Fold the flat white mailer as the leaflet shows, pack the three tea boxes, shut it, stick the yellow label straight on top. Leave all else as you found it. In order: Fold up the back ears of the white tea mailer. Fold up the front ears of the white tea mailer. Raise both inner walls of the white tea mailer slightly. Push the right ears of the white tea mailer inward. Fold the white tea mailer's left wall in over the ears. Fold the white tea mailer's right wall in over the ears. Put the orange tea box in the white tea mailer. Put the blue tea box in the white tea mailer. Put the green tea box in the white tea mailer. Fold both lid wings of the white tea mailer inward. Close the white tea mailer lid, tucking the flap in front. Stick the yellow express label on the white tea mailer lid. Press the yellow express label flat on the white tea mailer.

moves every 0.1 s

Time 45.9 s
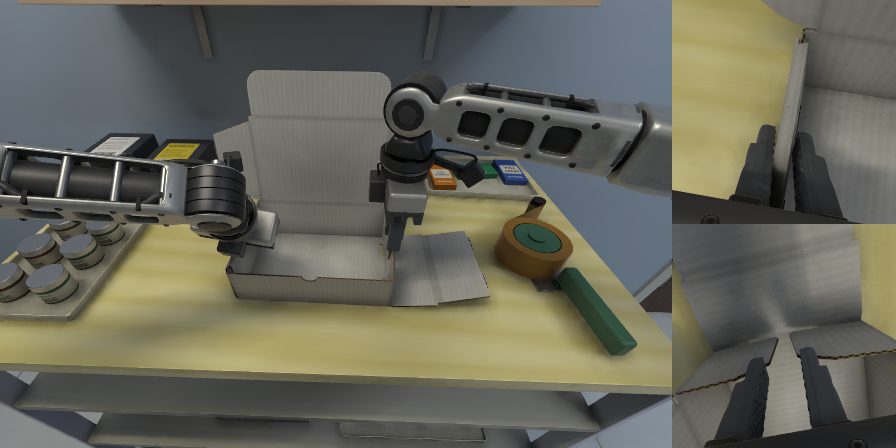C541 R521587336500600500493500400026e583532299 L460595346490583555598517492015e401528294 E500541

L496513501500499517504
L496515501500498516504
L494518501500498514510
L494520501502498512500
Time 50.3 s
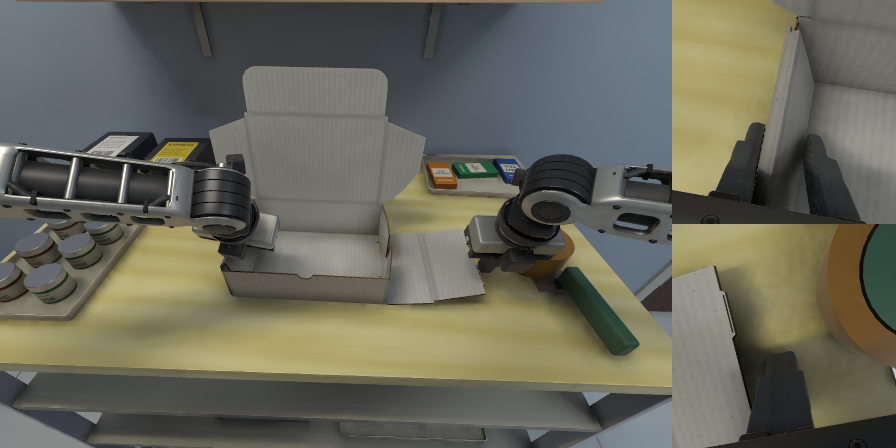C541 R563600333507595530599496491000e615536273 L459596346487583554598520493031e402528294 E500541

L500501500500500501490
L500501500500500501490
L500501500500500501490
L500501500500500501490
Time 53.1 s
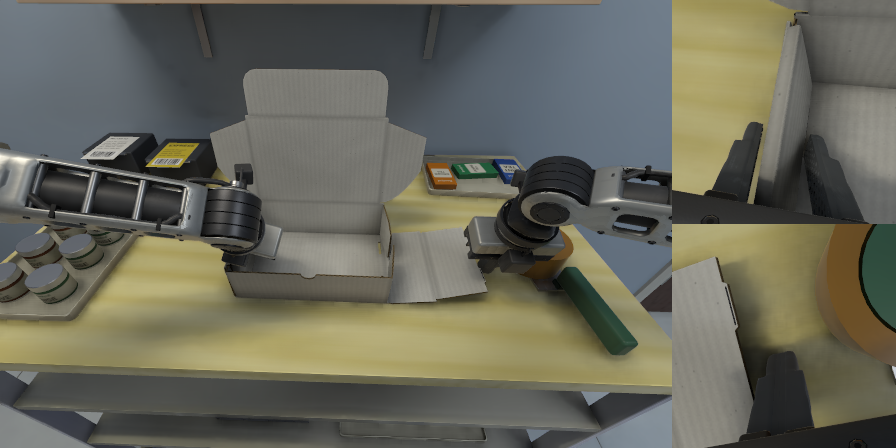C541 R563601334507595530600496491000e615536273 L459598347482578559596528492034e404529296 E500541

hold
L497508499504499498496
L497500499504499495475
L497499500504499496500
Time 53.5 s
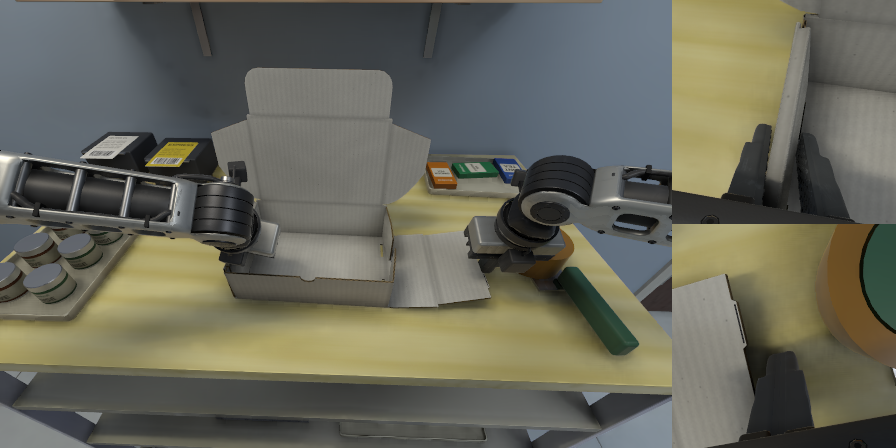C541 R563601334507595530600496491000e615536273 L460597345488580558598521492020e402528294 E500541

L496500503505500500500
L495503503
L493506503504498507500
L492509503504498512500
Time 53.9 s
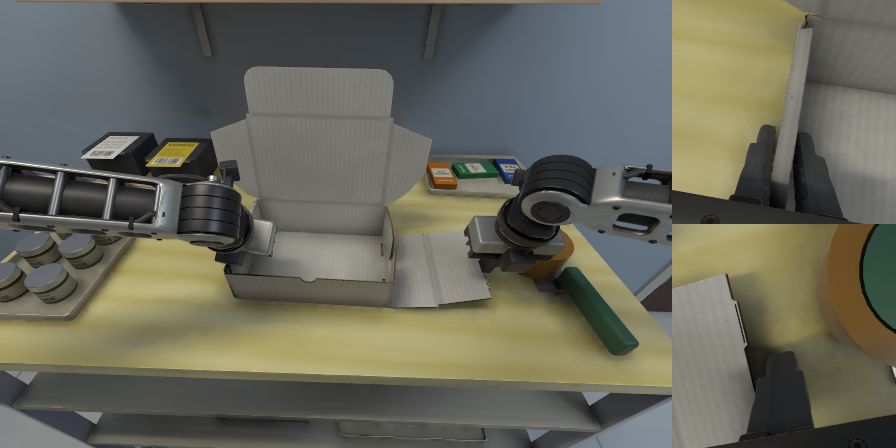C541 R563600334507595530600496491000e615536273 L460597345493580559598516491016e399529292 E500541

L491510504504498517500
L490512504504497521500e528500518
L489513503506496524500
L489513503506495523500
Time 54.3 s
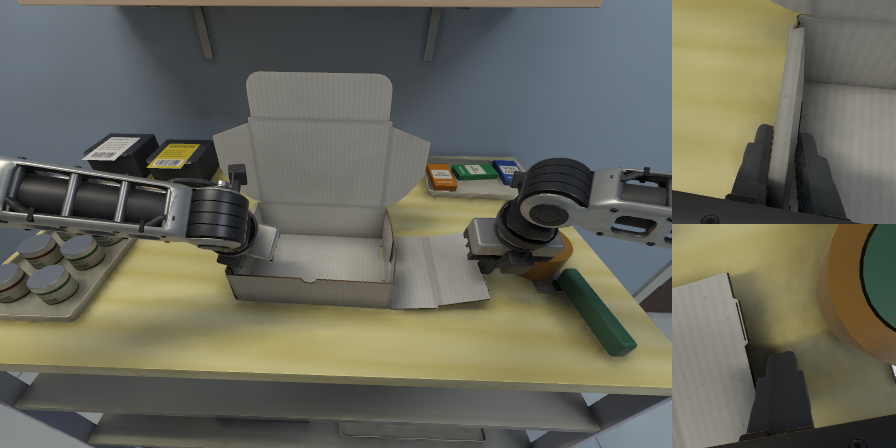C541 R563601334507595530599496491000e615536273 L460598346489580560596523487019e401529294 E500541

hold
hold
hold
hold
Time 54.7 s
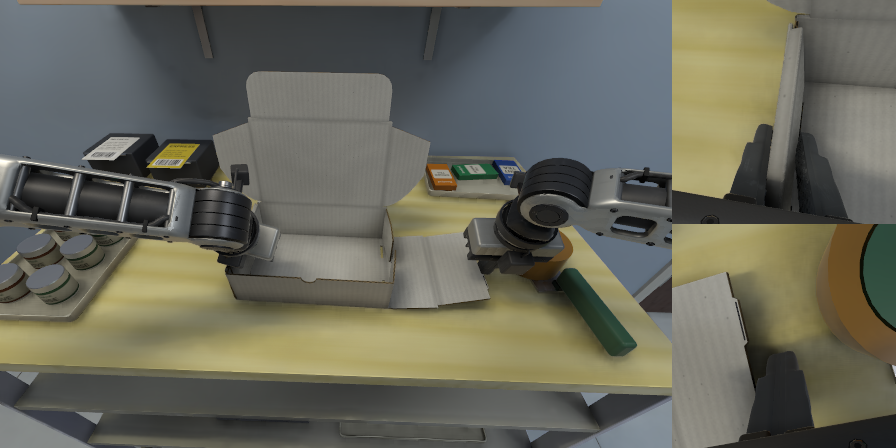C541 R563601334507595530599496491000e615536273 L460598346488579559596524487020e402529294 E500541

hold
hold
hold
hold
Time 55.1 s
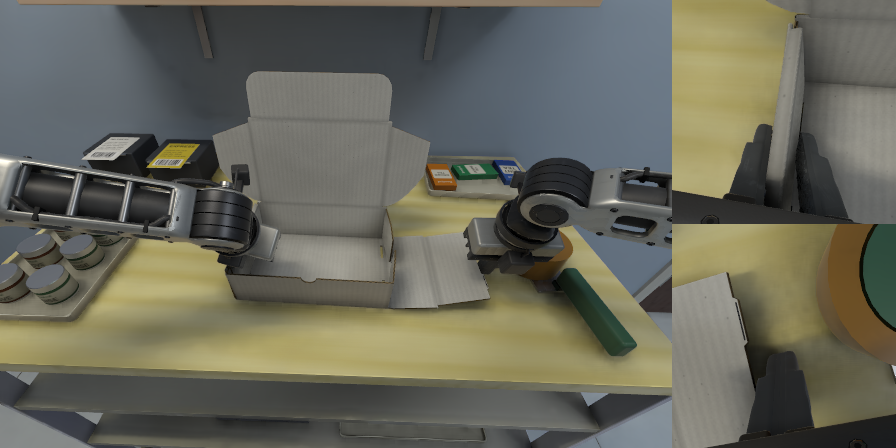C541 R563601334507595530599496491000e615536273 L460598346487579560596525487020e402529294 E500541

L490514503505493514507
L490514503505493511500
L490515503505494508507
L491516503504495505507
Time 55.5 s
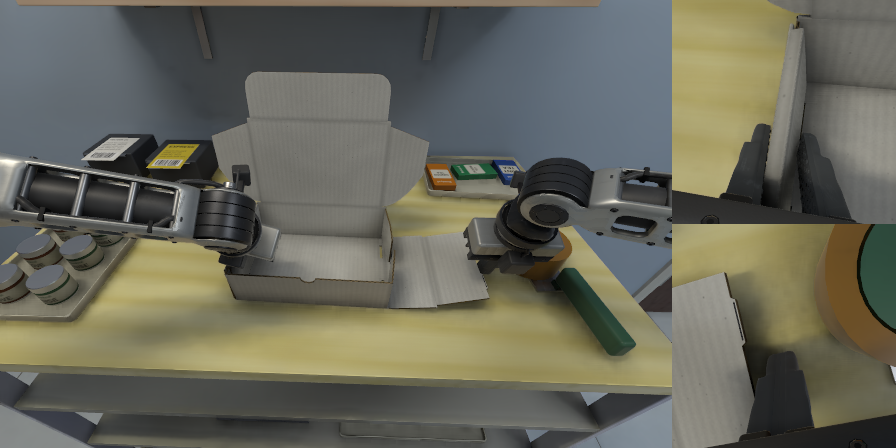C541 R563601334507595531600496491000e615536273 L459598346485579560596526489023e403529295 E500541

hold
L491516503504496505507
hold
hold
R500489501498511502500
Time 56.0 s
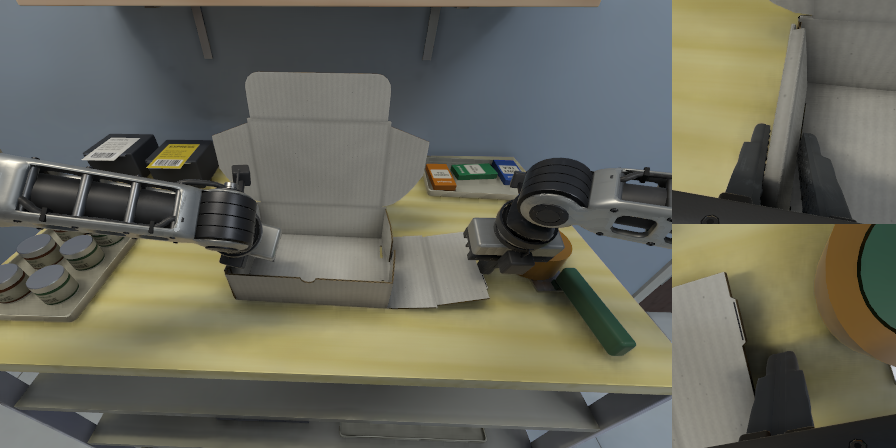C541 R563601334507595530599496489000e615536273 L459598346485579560596526490023e403529295 E500541

R499476501497524504510
R495469502496534506509
R491467502495541508517
R482471502494545509500e482486520
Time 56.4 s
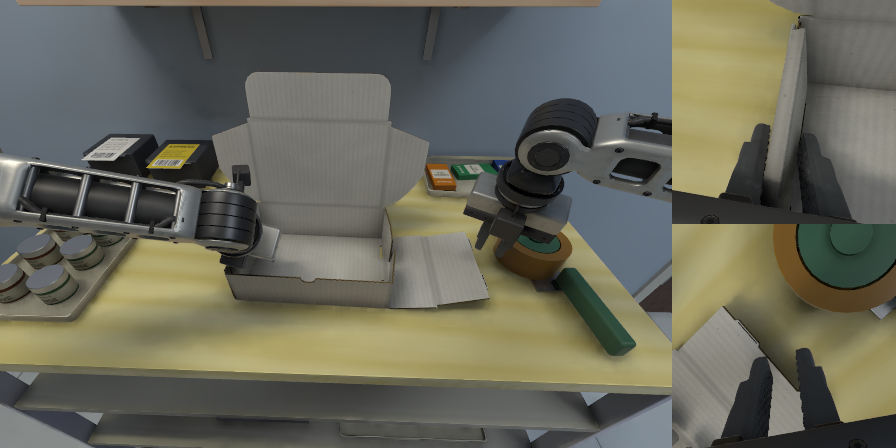C541 R560587334510598519579504439027e611533277 L459598346484579560596526490023e403529295 E500541

R472478502494545509527
R467483502494545508500
R465486502494545508515
R463489502494545509500
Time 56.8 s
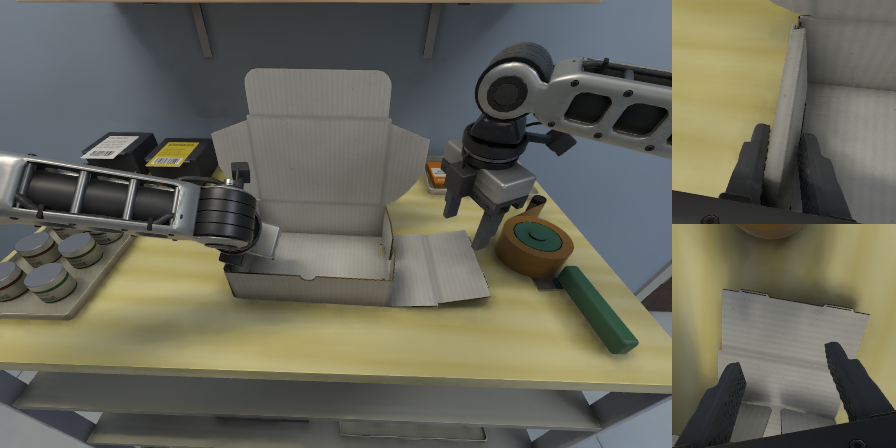C541 R546578334505600505523503403062e601528288 L459597346484579560596526490023e403528295 E500541

R463492503495541508500e479496516
R463496504497525505500e478495515
R462499504499509502500
R462505504
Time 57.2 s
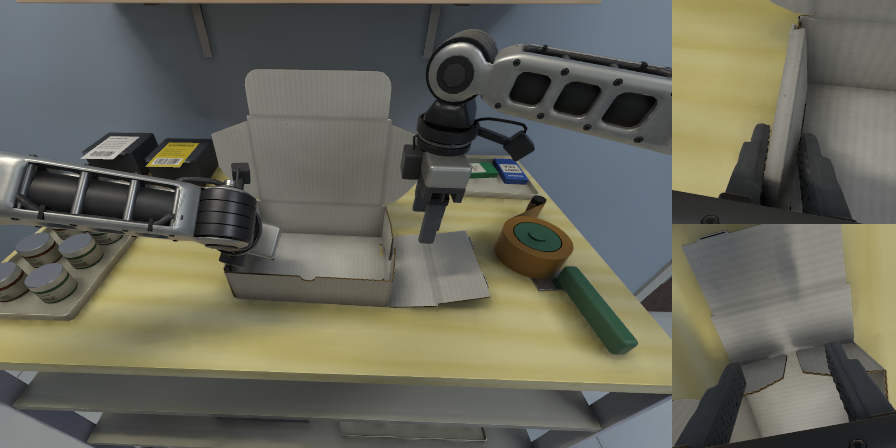C541 R529576335500600500491500400062e591527295 L459597346484579560596526490023e403529295 E500541

R465509505
R477515503
R490518502
R498519502
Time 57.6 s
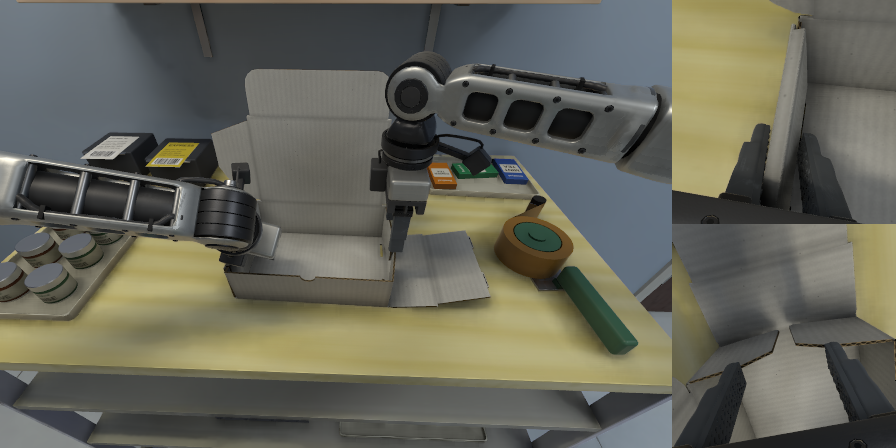C541 R521582336500600500491500400062e583530299 L459597346484579560596526490023e403529295 E500541

R499517502
R500513501
R500511501500500500487
hold
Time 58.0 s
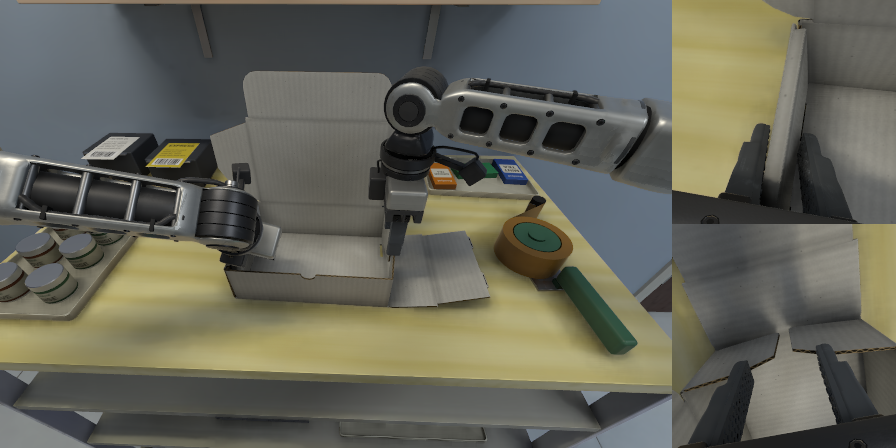C541 R521585336499600501492501400050e583532299 L459597346484579560596527491023e403529296 E500541

R501510502 L491516503503498505507
hold
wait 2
R500510502499500499500
hold
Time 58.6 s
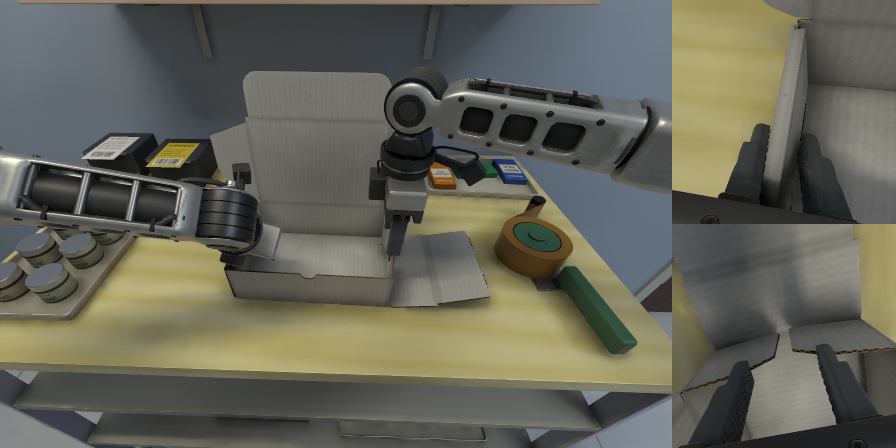C541 R521585336500600501492500400049e583532300 L459597346484578560596527491024e403529296 E500541

hold
hold
R501511501499500500497 L491516503503497504510
R501511500 L491517503503497504508
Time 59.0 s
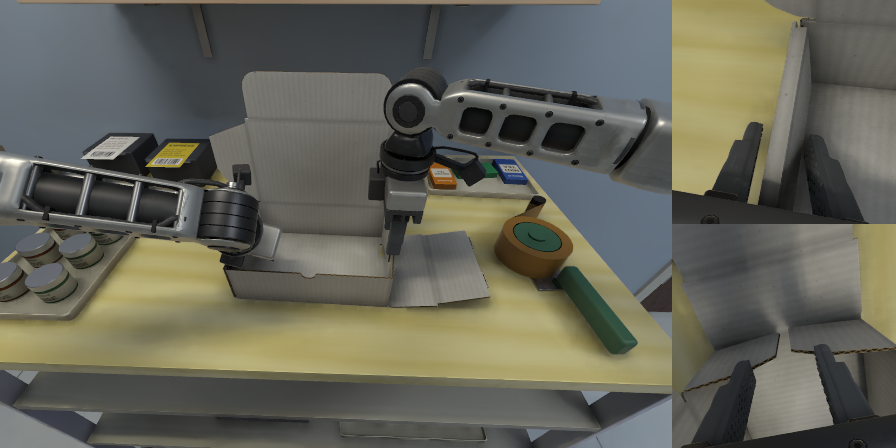C541 R521585336499600500491500400046e583532299 L459598346482578560596528492034e403529296 E500541

L493516503503499503500
L495516503503501500504
L496516503
L496517502
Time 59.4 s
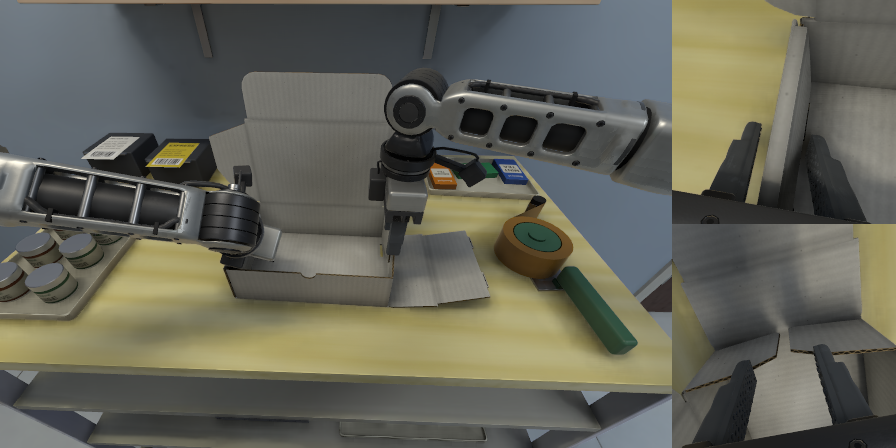C541 R521586336499600501491501400046e584532299 L459598346482578560595529491036e404529296 E500541

hold
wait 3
R501504500499500499514
R501497500499499499500
R505488499499495499500
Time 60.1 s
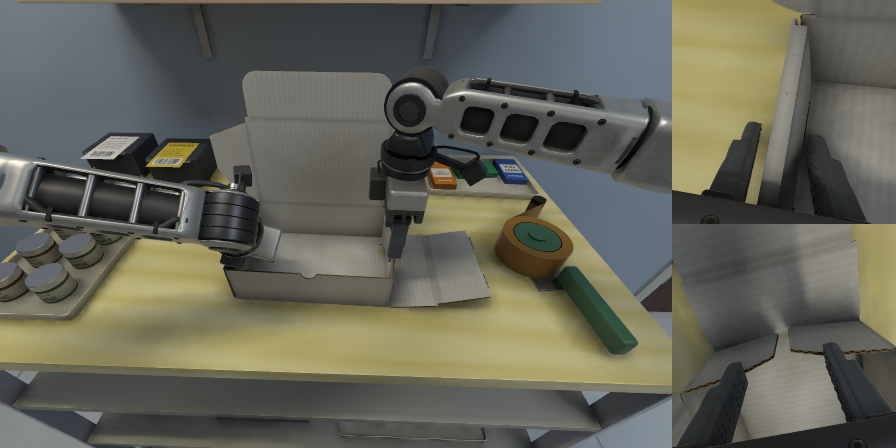C541 R521585335500600500492500400060e583532299 L459598346482578560595529491036e404529296 E500541

R511479500501491498500e508486496
R524487500503481496500e516489492
R535500499503472494475e524494487 L497516503
R540508499503468493500 L498515502502500497500
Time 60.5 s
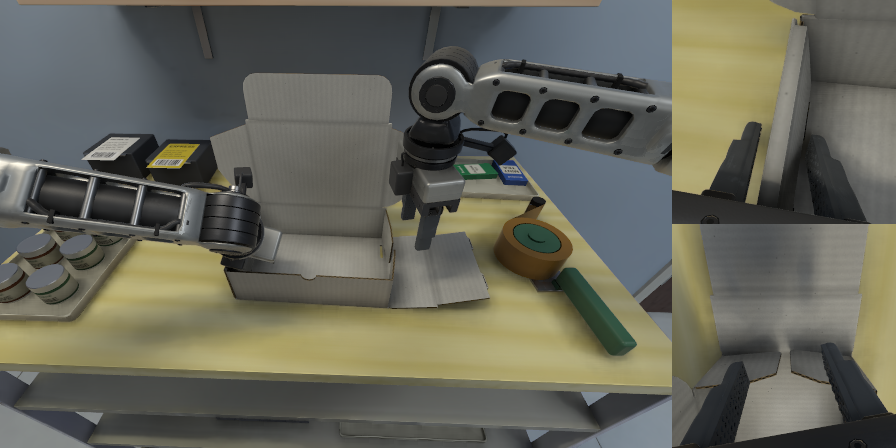C541 R531580335505600504519503402041e590528295 L459599346482578560595529491036e404529296 E500541

R539510500503468494466 L500513502501499493500
R539511499504468494500 L501510503501499491500e492504495
R540511499504467493495 L501508503501499492500
R539512499504467493500 L500508504502499495500
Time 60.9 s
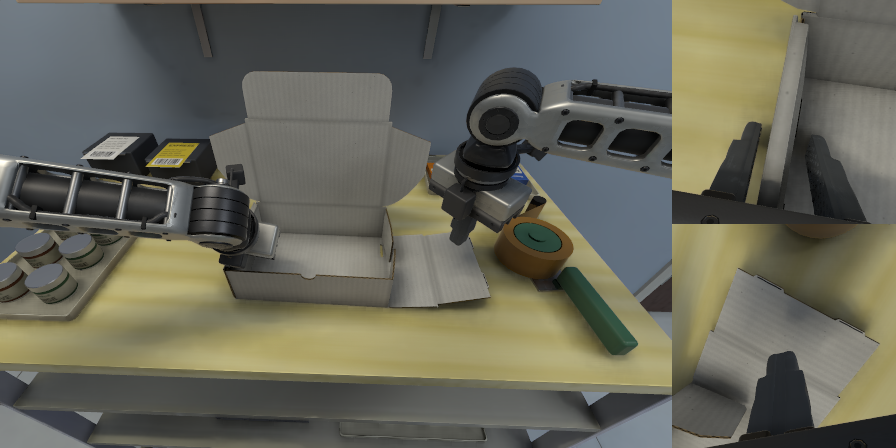C541 R549584333510599514564505423000e604529286 L460599345490582557598518491036e401529294 E500541

R537515499503468493500
R529524499503468493500
R519532500504467493500 L498508503
R509531500504467494500
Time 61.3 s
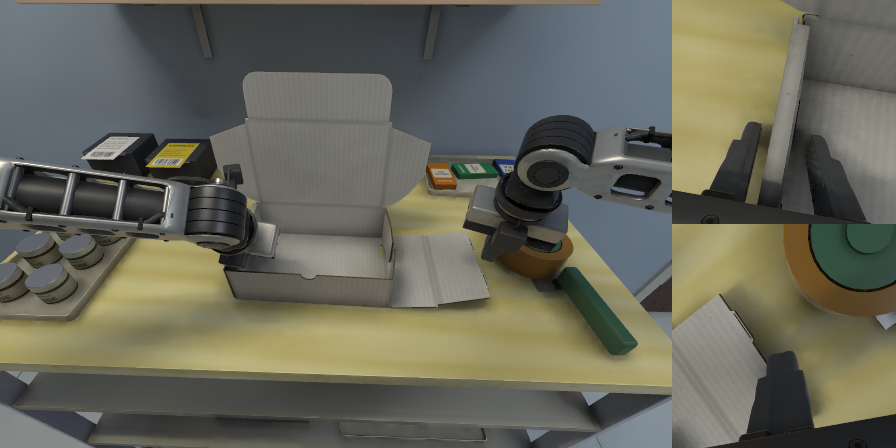C541 R562594333510596525593500463000e613533275 L460599346492581558598516492036e400529293 E500541

R502525500503470494500
R499514501502482496500
hold
R500501501500499500500
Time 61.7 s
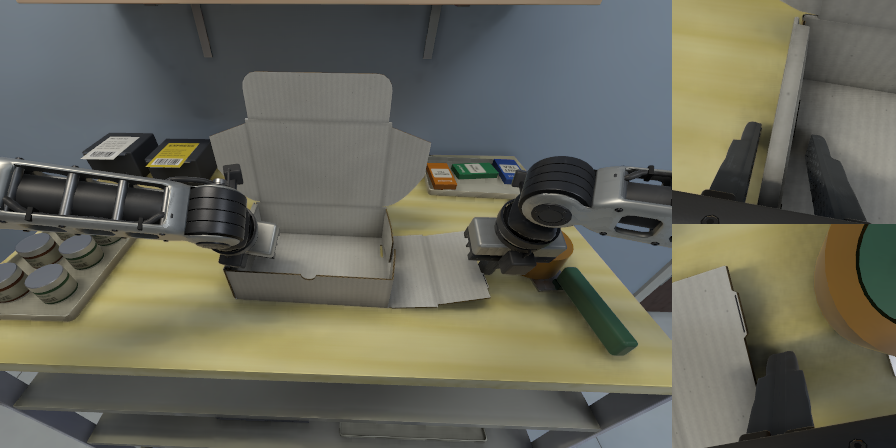C541 R562600332508595531599495490000e615536273 L460599346492581558598516492036e400529293 E500541

hold
hold
R494501501e497496505
R489498501500501500500
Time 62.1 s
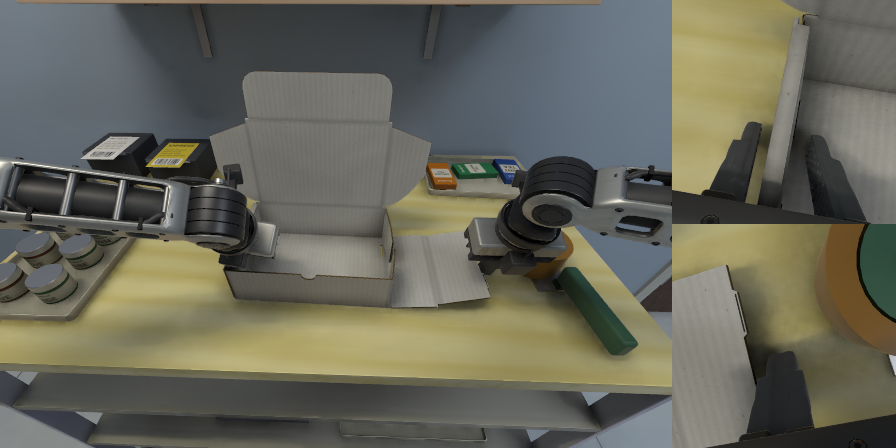C541 R562600332507595531599495491000e614535273 L460598346491581558598516492036e400529293 E500541

R485483501
R483468502
R476465502
R471469503499500500510
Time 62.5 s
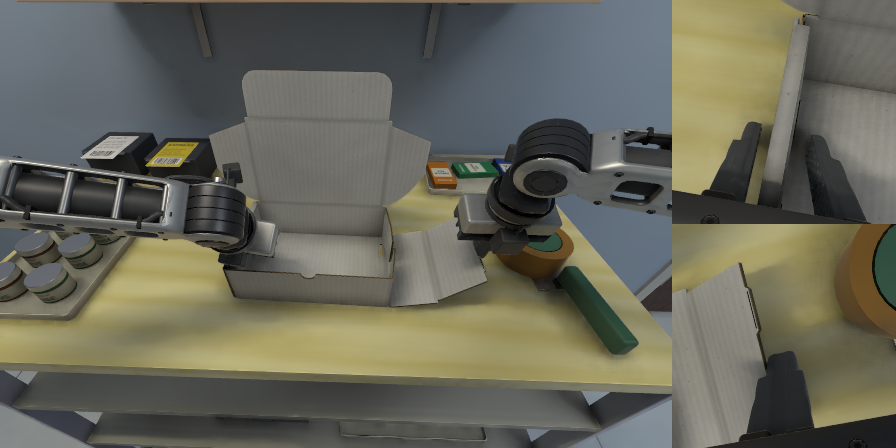C541 R555588333508595531599495490000e611530278 L460598346491581558598516492036e400529293 E500541

R467474503
R465477504500500500513
R464480504
R463482504500500500512
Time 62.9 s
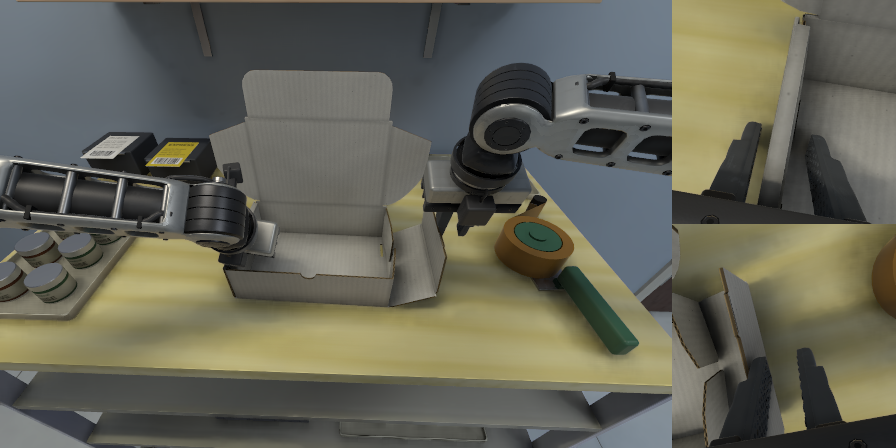C541 R540577334508595530599495490022e601525287 L460598346491581558598516492036e400529293 E500541

R463485505
R464488505500500501513e470488518
R467495504e473492515
R470503504501500500511
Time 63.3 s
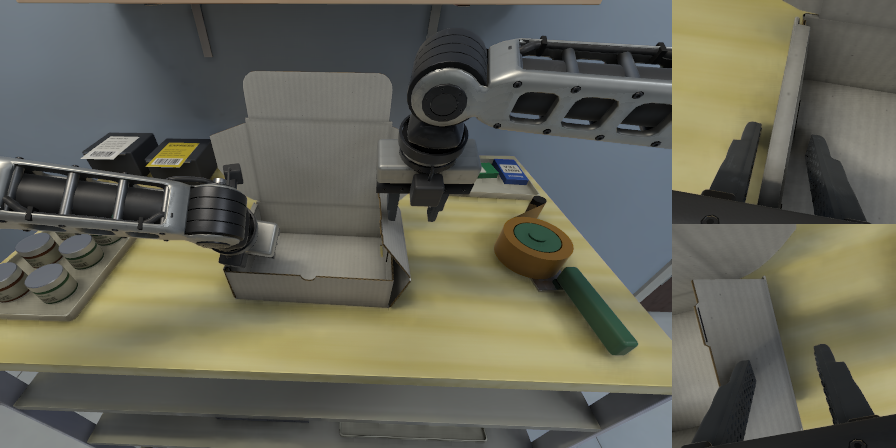C541 R525572335508595530599495490047e589522295 L460599346491581558598516492036e401529293 E500541

R474512506503500498500
R479519508505499495509
R487527509506499494500
R493531508507499495504
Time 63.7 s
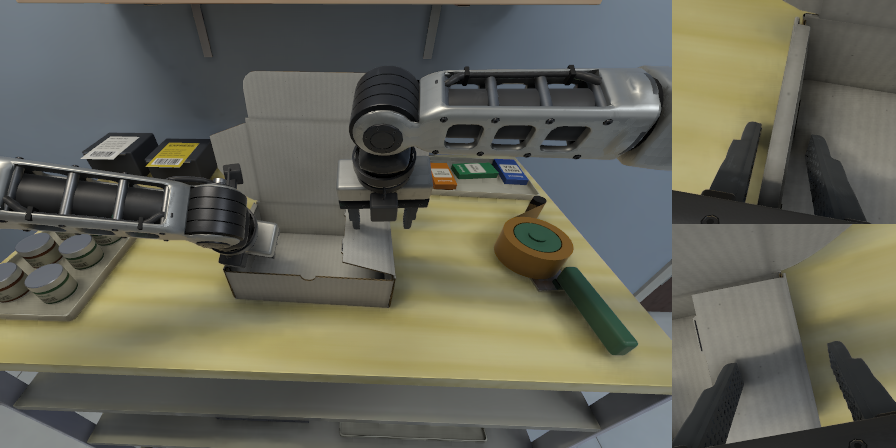C541 R516580338513592536599490490066e579524300 L460599346491581558598516492036e401529293 E500541

R501532508507500495500
R505531508506499494490
R507530507506499494500
R508526506506499495484
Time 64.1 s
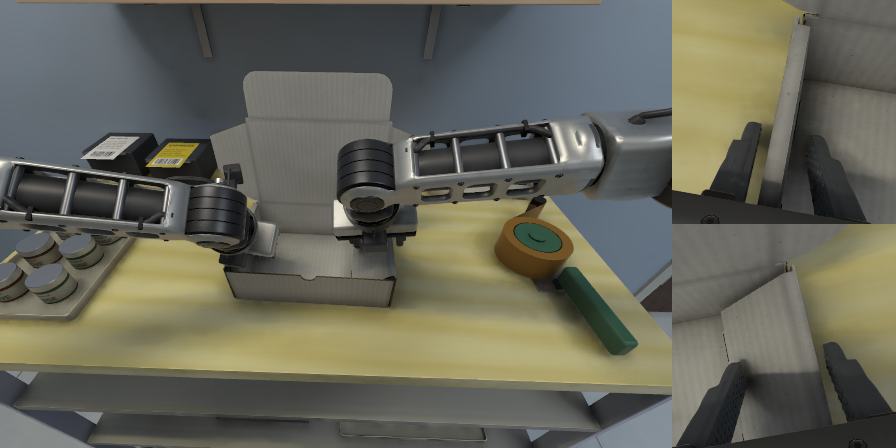C541 R517592341520587545598483490060e576530302 L460599346491581558598516492036e401529293 E500541

R507515504504499497500
R507505502501500498487
R508500501
R507500501
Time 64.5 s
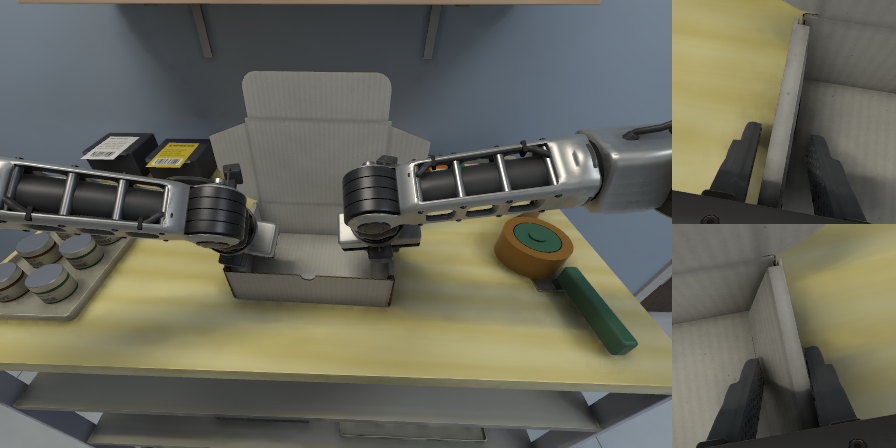C541 R520595341520585549598482491033e577531302 L460599346492581558598516492036e401529293 E500541

R507500501
hold
R506501501499501498490
R506501501499501498490
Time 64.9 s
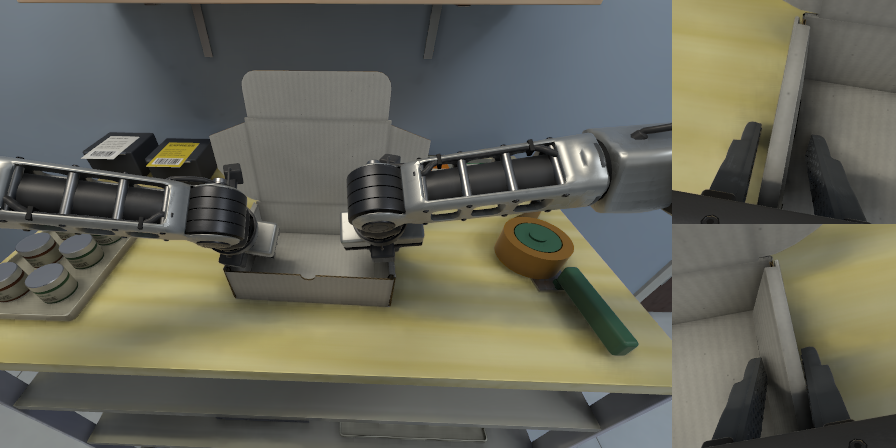C541 R520595341519585550598483491025e579531301 L460599346491581558598516492036e401529294 E500541

R505503501498502496490
R505502501498502496490
R503504501498502495491
hold
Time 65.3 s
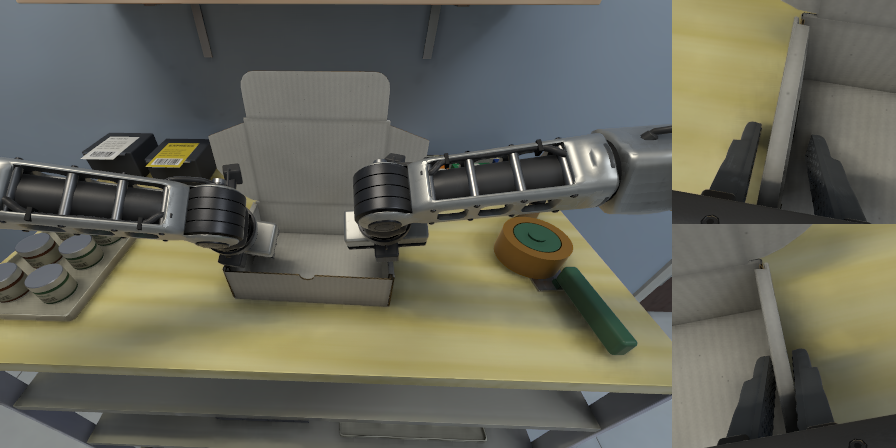C541 R521595341518585550598484491015e580531301 L460599346492581558598516492036e400529293 E500541

hold
R502503501498502495500
R502503501498502495494
hold
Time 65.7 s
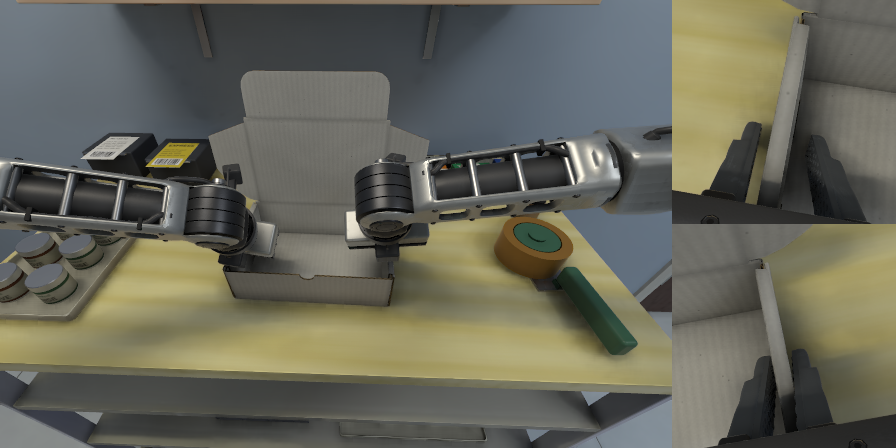C541 R521595341517585550598485492014e580531300 L460599346492581558598516492036e400529293 E500541

hold
R503507501498502488504
R504510500498502482500
R506513500498503482504
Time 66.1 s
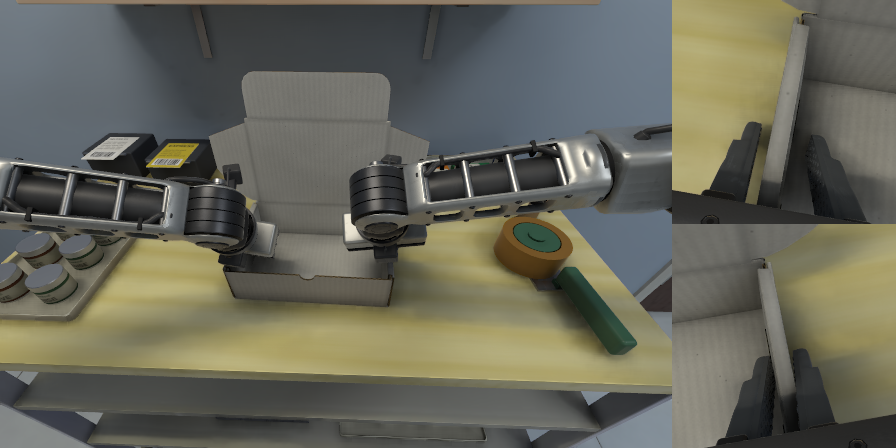C541 R521595341521584550598480493017e578531301 L460599346492581558598516492036e400530294 E500541

R507515500498503485511
R508518500501503486500
R506511502505501491500e486501504
R506513501506500495500
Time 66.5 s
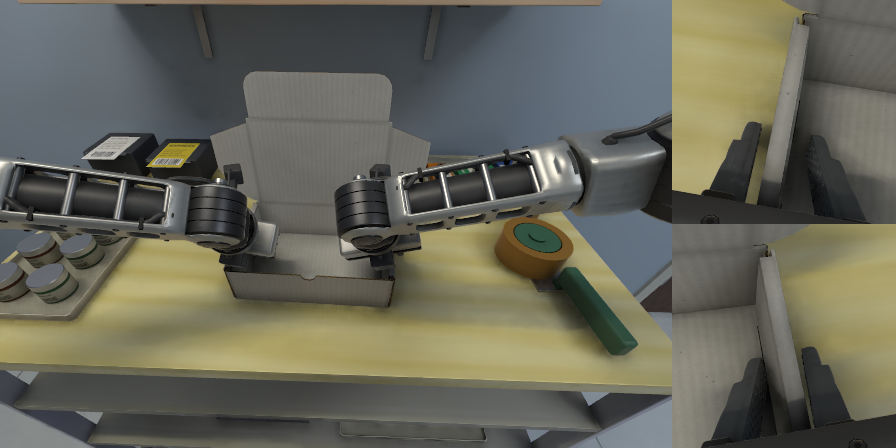C541 R522598341530581550595470493028e574531303 L461599346492581558598516492036e401530294 E500541

R506514501506500496500
R505515500506501499500
R504515500506501502507
R503516501
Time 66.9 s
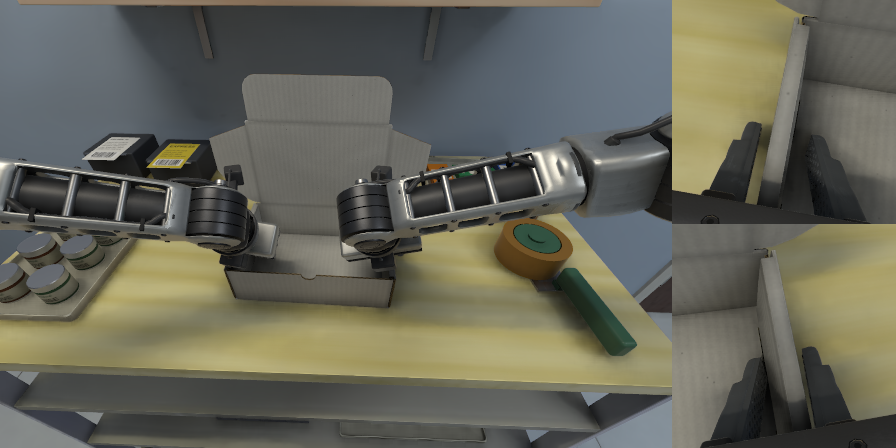C541 R522598341528581551596472493035e575531303 L460599346492581558598516492036e401530294 E500541

R503516501506501499500
hold
hold
hold
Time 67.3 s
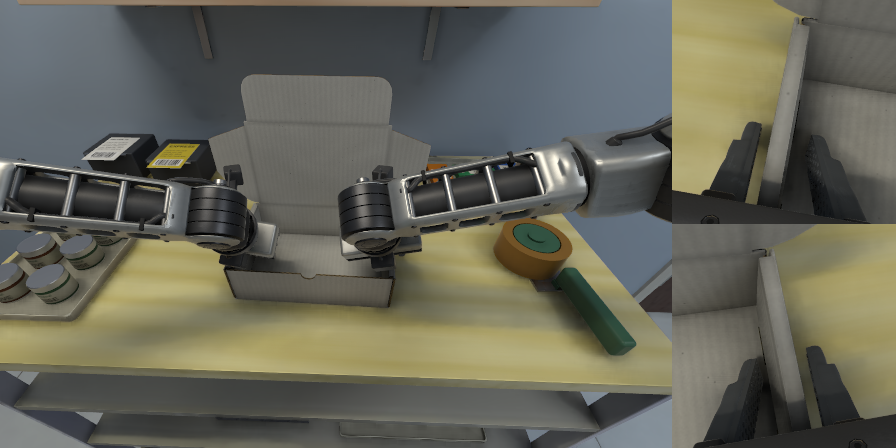C541 R522598341527582551596473492035e575532303 L460599346492581558598516492036e401530294 E500541

R499501502502501508500 L498496502498500498500
R495485501498502517500 L498482501494499496500
R495462498500502517500 L499462497491499494500
R497449490500501512500 L501452491489499493500
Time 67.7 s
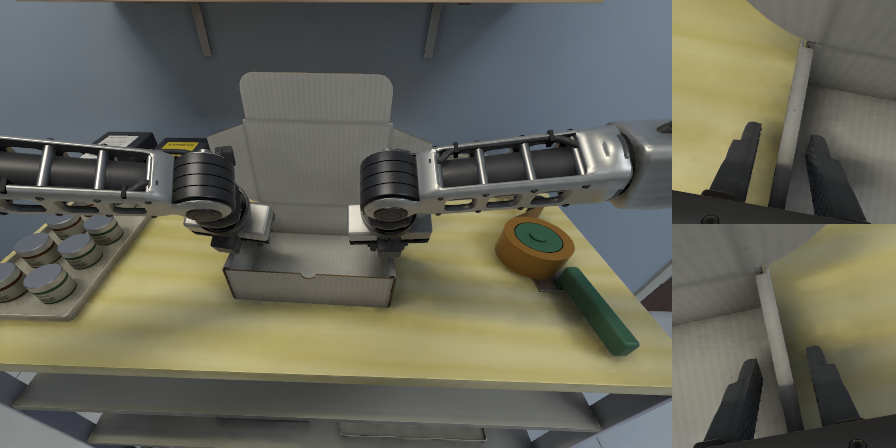C542 R520591340513588546599490491035e583529299 L460591345495587550599510492036e398525291 E500541

R507452490500500506500 L500461492492499495500
R520462494 L498475496497501498500e495486493
R538477496 L495480500500505499500
R552490497 L492479501501511498500
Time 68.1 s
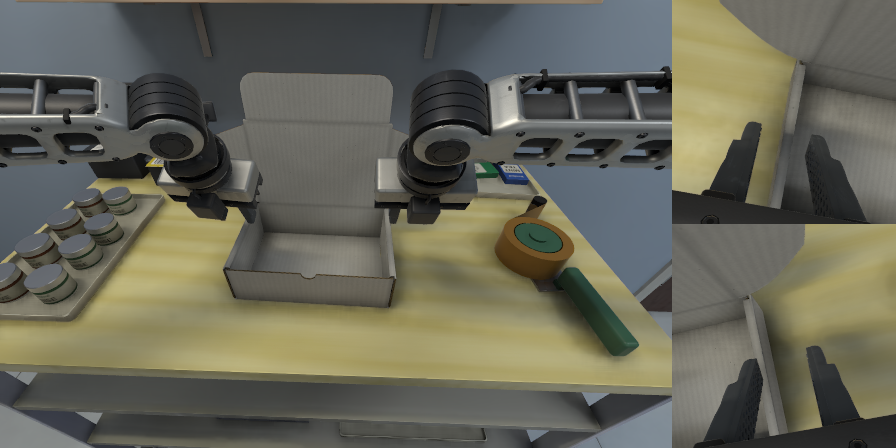C541 R529574337508589546599496491035e595522292 L459577343501590543599505488036e394519287 E500541

R559497499e545500463 L488480504502521497500
R558499503 L485482506502529496500
R549500517 L483484507502532495500
R538502535500500500505 L482485508502532495500
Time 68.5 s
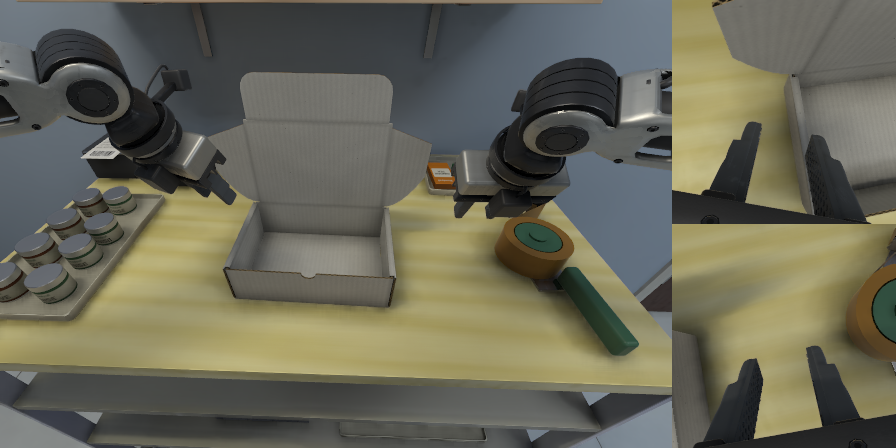C541 R553573339508588546599496491035e611523277 L453568345523588541588500452036e384521277 E500541

R522504550501500500500 L481486508502532496500
R510504557503500500513 L482486508503533496500
R503504560504499501500 L482486508503533496500e499503499
R501504561504498501512 L482485508502533496500
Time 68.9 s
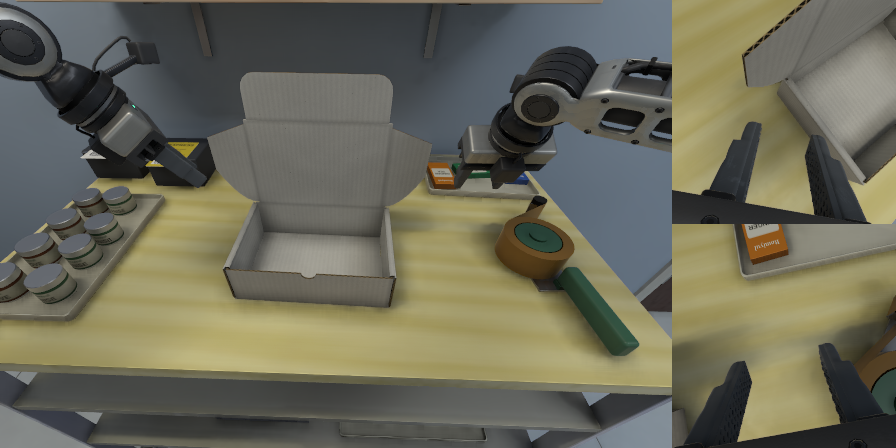C541 R560574362507587548600497491053e606525283 L444561348546585527555497417036e381524273 E500541

R502507561505498501500e471505526 L483484507502533495500
R502513559505499502503e469509525 L483486507502533495500
R504524553505499502500e469517523 L486488506503533495500
R505534546504499501500e468522520 L490491505503530496500
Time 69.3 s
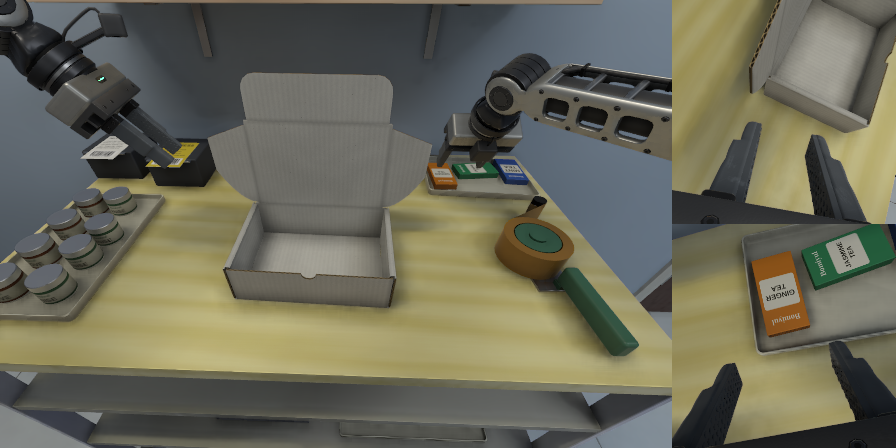C541 R563581387504584554600500494068e593530293 L437555351560580503509497400036e387524281 E500541

R504533535504499501500 L494496503502519498500
R501524524504499501500
R500513512
hold
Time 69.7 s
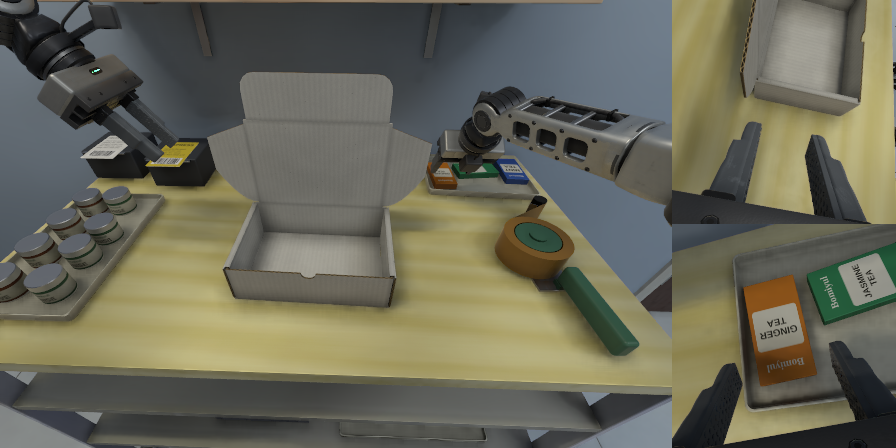C541 R564591398502582557600501495068e584537298 L436554352561579494492499400036e391524285 E500541

R499501501
L500500500500500500500
hold
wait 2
R499500499
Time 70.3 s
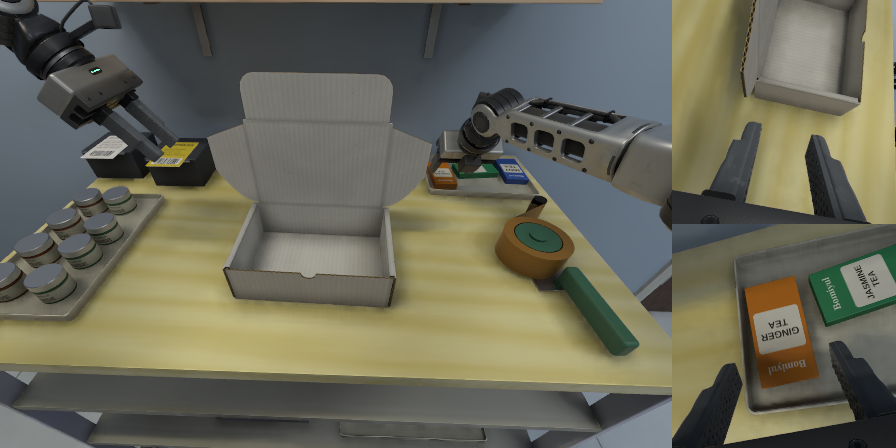C541 R564591398502582557600501495068e584537298 L436554352561579494492499400036e391524285 E500541

L499500499
hold
hold
hold
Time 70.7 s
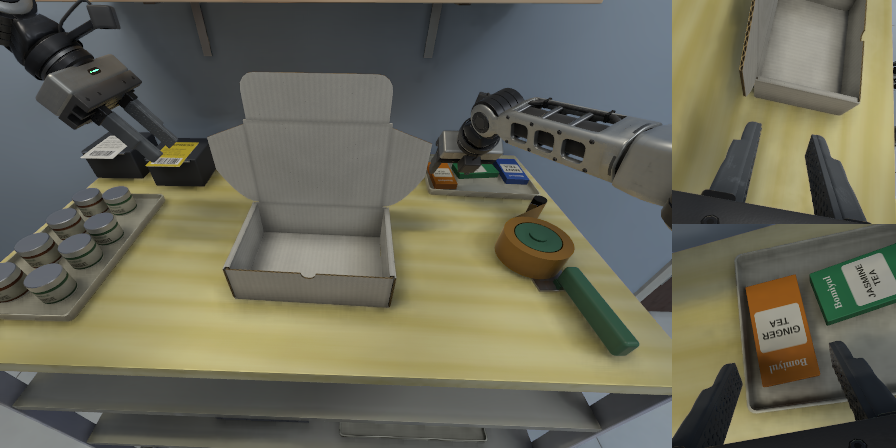C541 R564591398502582557600501495068e584537298 L436554352561579494492499400036e391524285 E500541

R500508505495499500460
R500516508491499500460
R498517505493499500460
R499511502498500500486
